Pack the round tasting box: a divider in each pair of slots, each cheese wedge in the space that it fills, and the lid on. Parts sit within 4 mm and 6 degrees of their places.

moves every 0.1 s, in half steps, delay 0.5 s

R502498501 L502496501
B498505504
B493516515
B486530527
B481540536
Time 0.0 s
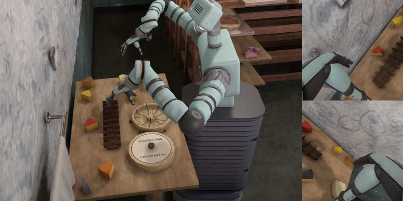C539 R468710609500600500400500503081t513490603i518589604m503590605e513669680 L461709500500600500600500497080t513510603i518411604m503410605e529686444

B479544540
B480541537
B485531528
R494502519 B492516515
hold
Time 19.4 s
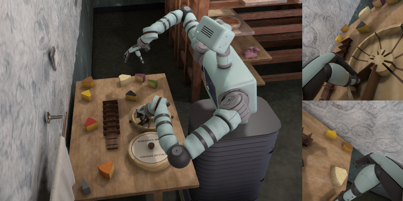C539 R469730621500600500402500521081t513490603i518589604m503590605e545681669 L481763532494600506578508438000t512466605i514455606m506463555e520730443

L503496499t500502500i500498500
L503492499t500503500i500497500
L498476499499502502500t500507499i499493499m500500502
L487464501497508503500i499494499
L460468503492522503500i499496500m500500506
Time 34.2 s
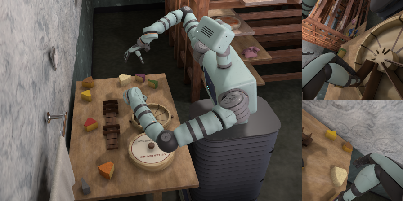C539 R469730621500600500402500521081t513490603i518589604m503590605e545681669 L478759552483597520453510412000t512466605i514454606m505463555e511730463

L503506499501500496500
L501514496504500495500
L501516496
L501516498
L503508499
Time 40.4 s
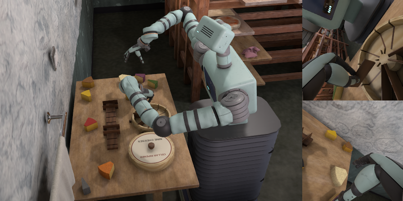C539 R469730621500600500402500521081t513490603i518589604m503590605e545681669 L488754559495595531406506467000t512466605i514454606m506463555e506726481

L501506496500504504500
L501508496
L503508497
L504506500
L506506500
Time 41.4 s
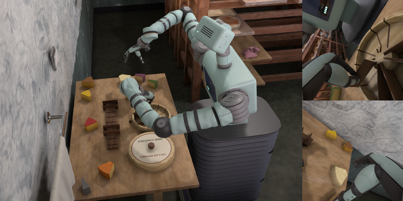C539 R469730621500600500402500521081t513490603i518589604m503590605e545681669 L488758559495595532405505470000t512466605i514454606m506463555e507727481

hold
hold
hold
L503506499501500498500
L503516499500500496500
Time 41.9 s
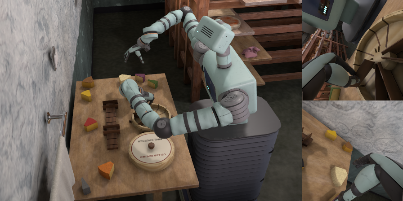C539 R469730621500600500402500521081t513490603i518589604m503590605e545681669 L488759559497595532405507470000t512466605i514454606m506463555e507728482

L501518498
L501514496
L503508497
hold
hold
L503498499t501495499i501506498
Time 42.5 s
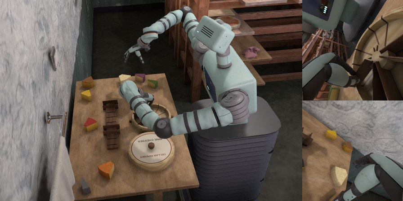C539 R469730621500600500402500521081t513490603i518589604m503590605e545681669 L488761559499595532405509470000t512466605i514455606m506463555e508730483

Lt500498499i500502499
Lt500501500i500499500
Lt500501500i500499500
Lt500502500i500498500
L501492498t500502500i499498500
L498474495500496500500t500506500i499494500m500500501
L491462486498488499500t500507500i499494500m500499503
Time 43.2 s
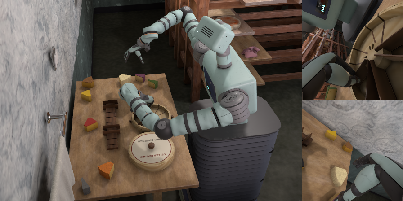C539 R469730621500600500402500521081t513490603i518589604m503590605e545681669 L488764559499595532405509470000t512466605i514454606m506463555e508731483

L470466467494470500500t501505500
L450478448488448497500m500499503
L431488430485432494500
L420494421484424492500m500500502
L417496417485420490500e504476446
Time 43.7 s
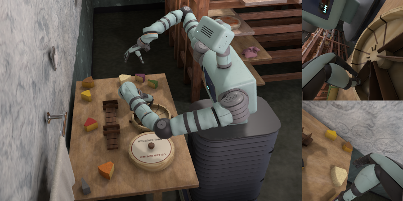C539 R469730621500600500402500521081t513490603i518589604m503590605e545681669 L487761558498595532406509467001t512471605i513450606m506463556e508730482

L415496417485420490500
L414496419488420487500m499500501
L418498420491422486500
L432498432494436489500
L449502450496452490500m500501501
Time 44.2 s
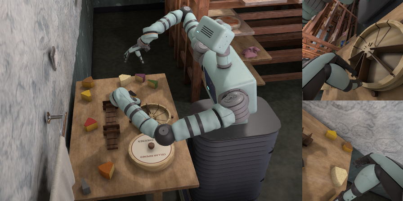C539 R469730621500600500402500521081t513490603i518589604m503590605e545681669 L469757540490598515440506420007t513474605i513446606m506462560e508725468

L472520472498474495500
L493534491498490499500
L503534499m500500501
L504526500
hold
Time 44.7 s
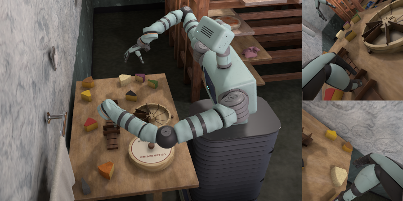C539 R469730621500600500402500521081t513490603i518589604m503590605e545681669 L447757520499600501505501400007t513474605i513446606m505462561e509719459

L503500499
hold
hold
Lt500496500i501505500
Lt500494500i501508500
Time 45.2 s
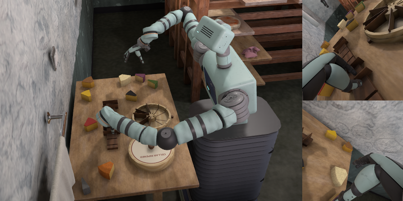C539 R469730621500600500402500521081t513490603i518589604m503590605e545681669 L445766517500600500514500401007t513474605i513446606m505463562e509722460

hold
Lt500494500i501508499
Lt500495500
L507482498t500495500
L513464501502504501500t500496498i501506498m500500499
L536448508502514501500t500494497i501508497m500500497
L565440515500524500500
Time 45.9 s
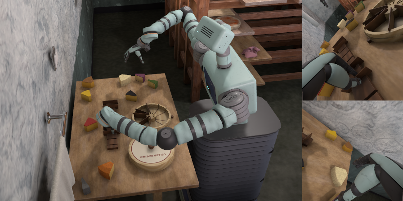C539 R469730621500600500402500521081t513490603i518589604m503590605e545681669 L444766517500600500513500401000t513470605i513452606m505463562e509722460

L593456522503532499500t501491497i502509497m500500497e512486464
L612480527503540499500m500500497
L619492530503544499500t501491498
L619496530501544496500
L619498530501544496500m500500497
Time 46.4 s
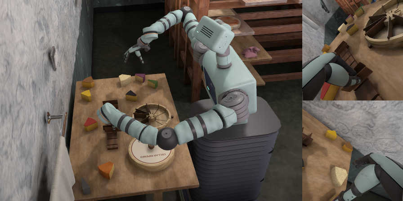C539 R469730621500600500402500521081t513490603i518589604m503590605e545681669 L448759518500600500509500400000t513468605i514456606m505463561e510720457

L619500530503544497500
L609500528503542497500
L594502522501536496500
L561506514501522498500
L531508508501512498500
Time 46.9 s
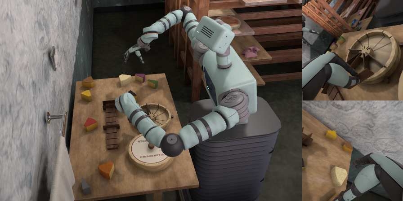C539 R469730621500600500402500521081t513490603i518589604m503590605e545681669 L477753526499600502473501404000t513467605i515456606m505463557e514720448

L514504503
Lt502492497
hold
hold
L503502499503484503500
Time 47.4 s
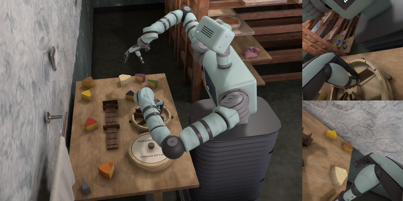C539 R469730621500600500402500521081t513490603i518589604m503590605e545681669 L502754533501600503443503418000t512467605i515456606m505463555e515723448

L502506501504472506500
L504506501503480503500
L504504501
L504506501
L504506501t503491497i500508497
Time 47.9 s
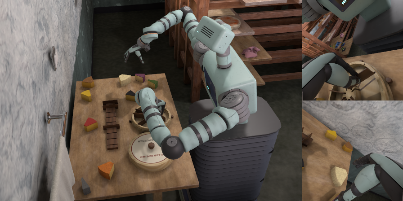C539 R469730621500600500402500521081t513490603i518589604m503590605e545681669 L504755533502600503441503419000t513467605i515456606m505463555e514723449

L504504500
L503504499
L501502498502500501500
L501502496505500498500
hold
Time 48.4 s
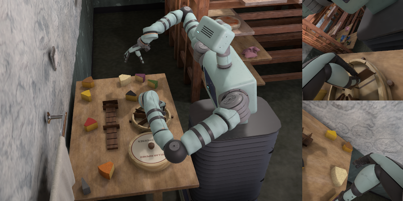C539 R469730621500600500402500521081t513490603i518589604m503590605e545681669 L504757534499600505453504412000t513467605i515456606m505463555e517726446

hold
hold
L501506498505500498500
L499516497510502497500
L501518496507502498500
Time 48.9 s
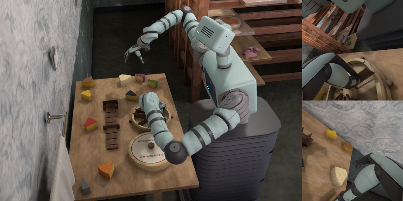C539 R469730621500600500402500521081t513490603i518589604m503590605e545681669 L504759534500600507452506412000t513467605i514456606m505463555e518728446

L501516496
L503508499
hold
hold
L501498498t502493498i501506498
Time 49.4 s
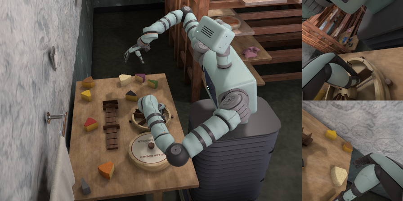C539 R469730621500600500402500521081t513490603i518589604m503590605e545681669 L504761534501599511452510413000t513467605i514456606m505463555e519731445

L501500498t501498499i501502499
Lt500501500i500499500
L503498499t500502500
L503496499t500502500i499498500
L501492498t500502500i499498500
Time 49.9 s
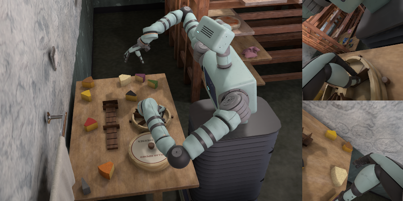C539 R469730621500600500402500521081t513490603i518589604m503590605e545681669 L504764534502599512452511413000t513467605i514456606m505463555e520733445

L496476499500498500500t500505500i499493500m500500501
L486464497500494500500t500506500i499493500m500501503
L457468494498486499500t500504500m500502504
L424478491496478500500
L399488488496470500500m500501503
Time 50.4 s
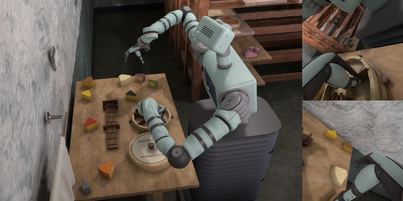C539 R469730621500600500402500521081t513490603i518589604m503590605e545681669 L504764534502599512452511413000t513469605i514454606m505463555e520733445

L385496487493464502500m500500502
L379498486493462502500
L379496486493462502500m500499501
L379496484493462502500m500499501
L383498486494462500500m500499501
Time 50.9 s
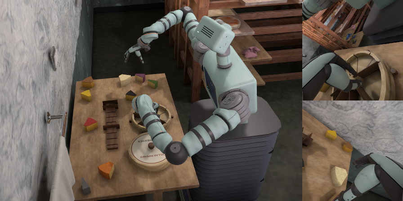C539 R469730621500600500402500521081t513490603i518589604m503590605e545681669 L494757533501600510461509408006t513474605i513447606m505465559e517727446

L402500487494468500500m500499501
L428502491495478502500
L462518493497488503500m500500501
L489534496499494504500
L499534497
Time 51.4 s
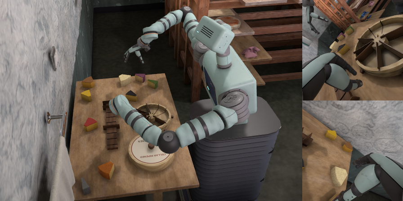C539 R469730621500600500402500521081t513490603i518589604m503590605e545681669 L460757529500600503494503400006t513475605i513447606m505464561e510721457

L501526498
L503512499
L504502500
hold
hold
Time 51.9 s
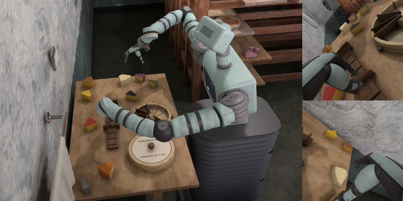C539 R469730621500600500402500521081t513490603i518589604m503590605e545681669 L443762527501600500512500401007t513475605i513447606m505464562e507720468

Lt500496500i501505500
Lt500494500i501507500
Lt500494500i501507500
Lt500494499i501507499
L503494499t500494500i501506499
